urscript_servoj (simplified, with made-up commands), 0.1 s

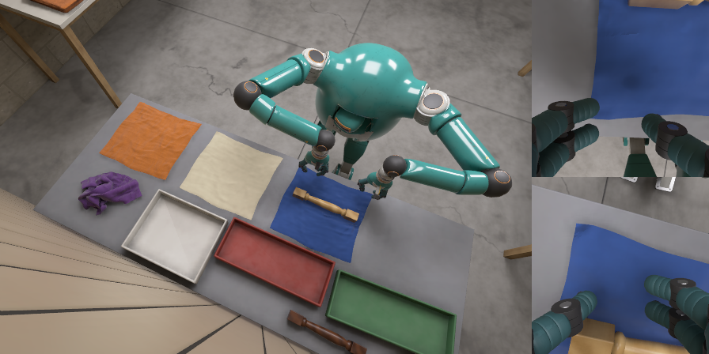R joints 119 56 -90 126 96 -75 -13, 372 -76 80, 0 0 -100, -30 95 0, 37, tips 0 -27 146, 12 27 147, -12 27 147. L joints 95 72 -70 135 -91 85 -5, 359 170 67, 0 0 -100, -1 -100 0, 33, tips 0 26 146, 12 -25 147, -12 -25 147. Torso joints 412. Base. Camera 922 -72 1116, -39 -15 -91, -40 92 2
right: servoj([2.0733, 0.9691, -1.5689, 2.2000, 1.6673, -1.3024, -0.2232])
right: rq_move(180)
right: set_thumb([0.000, -0.027, 0.146])
right: set_index([0.012, 0.027, 0.147])
right: set_middle([-0.012, 0.027, 0.147])
left: servoj([1.6654, 1.2571, -1.2209, 2.3640, -1.5837, 1.4875, -0.0937])
left: rq_move(188)
left: set_thumb([0.000, 0.026, 0.146])
left: set_index([0.012, -0.025, 0.147])
left: set_middle([-0.012, -0.025, 0.147])
set_torso([0.412])
set_base([0.000, 0.000, 0.0000])

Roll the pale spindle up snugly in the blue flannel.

right: servoj([2.0564, 0.9974, -1.5818, 2.2484, 1.6378, -1.2903, -0.0670])
right: rq_move(183)
right: set_middle([-0.012, 0.026, 0.147])
left: servoj([1.6548, 1.2534, -1.2258, 2.3883, -1.6000, 1.4836, -0.0682])
left: set_thumb([0.000, 0.025, 0.146])
left: set_middle([-0.012, -0.024, 0.147])
